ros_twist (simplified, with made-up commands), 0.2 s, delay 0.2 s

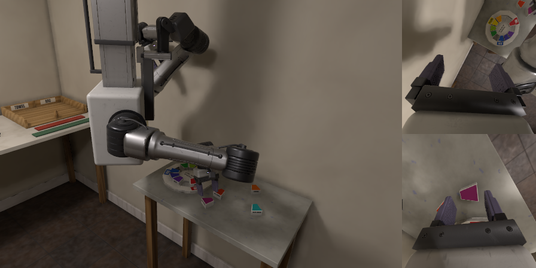R 349 -98 854, 12 -27 -95, -95 -32 -3, 59. L 130 374 1297, 50 -4 -87, -39 -90 -18, 94. Base. Camera 181 -1030 1534, 12 91 -41, 99 -11 5

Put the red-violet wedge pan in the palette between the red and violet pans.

right_twist: {linear: {x: 0.003, y: -0.004, z: -0.003}, angular: {x: -0.02, y: 0.01, z: -0.01}}
right_gripper: {position: 0.059}
left_twist: {linear: {x: 0.000, y: 0.000, z: 0.000}, angular: {x: 0.00, y: 0.00, z: 0.00}}
left_gripper: {position: 0.094}
cmd_vel: {linear: {x: 0.000, y: 0.000}, angular: {z: 0.00}}
